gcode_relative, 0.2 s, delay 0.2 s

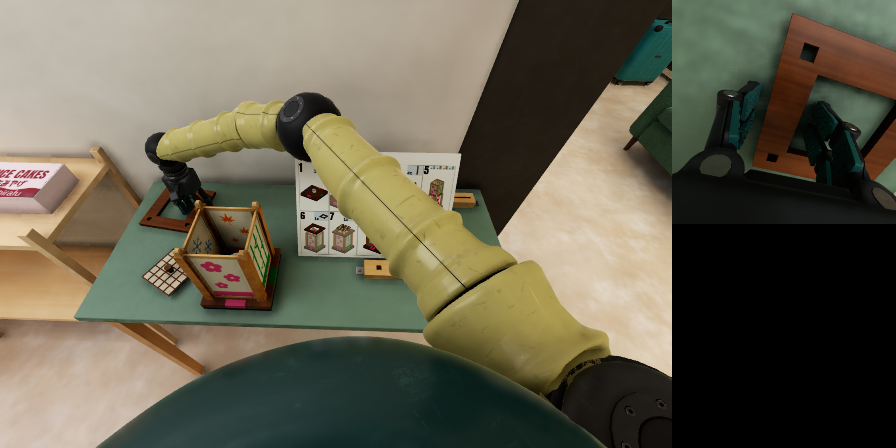R 854 252 20, 0 -1 -100, 43 90 -1, 62. Base. Head -15 52. Camera 123 -19 742, 60 -16 -78, -25 -97 0

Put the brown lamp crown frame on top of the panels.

G91 G1 X0.1 Y0.0 Z-0.5 A0.0 B0.0 C0.0 S22.0
